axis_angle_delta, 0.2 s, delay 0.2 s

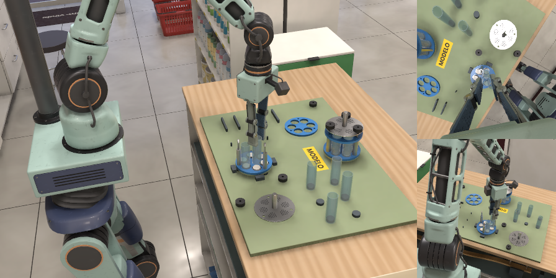R 435 -44 136, -2 0 -100, -75 -67 1, 24. Base. Camera 148 -1032 832, 13 82 -56, 98 -20 -7

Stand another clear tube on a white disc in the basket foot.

position: 0.0 0.0 -1.0; gripper: 1.4
base: 0.0 0.0 0.0
